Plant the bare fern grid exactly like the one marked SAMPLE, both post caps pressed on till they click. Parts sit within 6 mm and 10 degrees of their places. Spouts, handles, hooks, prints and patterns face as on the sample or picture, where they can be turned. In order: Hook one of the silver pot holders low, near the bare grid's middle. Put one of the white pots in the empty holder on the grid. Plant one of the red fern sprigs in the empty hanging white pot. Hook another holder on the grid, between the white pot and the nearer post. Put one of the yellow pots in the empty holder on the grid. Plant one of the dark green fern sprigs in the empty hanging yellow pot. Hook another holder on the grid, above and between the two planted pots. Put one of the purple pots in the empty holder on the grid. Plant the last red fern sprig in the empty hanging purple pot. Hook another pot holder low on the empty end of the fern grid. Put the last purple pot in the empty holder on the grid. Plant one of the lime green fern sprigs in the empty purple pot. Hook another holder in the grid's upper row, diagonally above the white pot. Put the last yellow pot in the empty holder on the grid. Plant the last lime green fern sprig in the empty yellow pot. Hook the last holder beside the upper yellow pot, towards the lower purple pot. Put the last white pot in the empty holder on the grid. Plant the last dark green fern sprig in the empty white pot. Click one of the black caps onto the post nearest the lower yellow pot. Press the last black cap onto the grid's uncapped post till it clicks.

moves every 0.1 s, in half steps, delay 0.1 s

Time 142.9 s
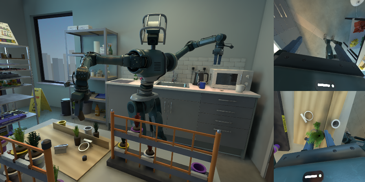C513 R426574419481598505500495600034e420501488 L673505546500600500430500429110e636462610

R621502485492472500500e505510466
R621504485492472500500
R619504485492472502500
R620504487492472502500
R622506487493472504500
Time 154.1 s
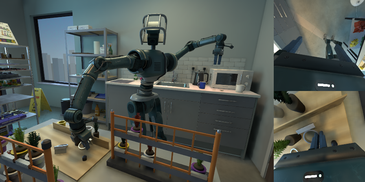C513 R438614405513595529581507442004e442507443 L673505546500600500430500429110e636462610

R540432496499552516500
R552434505500568520500
R566438515498578519500e467456548
R571444528498582519500
R576448533498584519500
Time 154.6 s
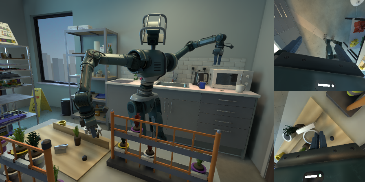C513 R452596407511597519534515407004e432496456 L673505546500600500430500429110e636462610

R582452532499586516500e491462524
R586454529499586513500e506450507
R588456522499586513500e520444490
R597460512501586512500e528458476
R604462499500584510500e524490468
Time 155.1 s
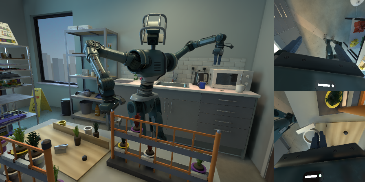C513 R472584414509599509462512408004e433485458 L673505546500600500430500429110e636462610

R607464486500584508500
R609466473500584508500
R608470461500586508500
R605476447498586509500
R599486434497588507500
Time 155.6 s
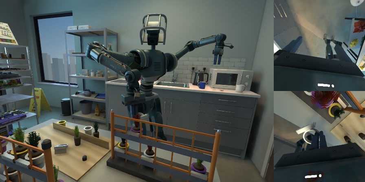C513 R502574409505600503407506463004e440494446 L673505546500600500430500429110e636462610

R592496423497588507500
R581504418497584507500e593594448
R568510416497576505500e597562455
R550514426496560503500
R527516443496540503500
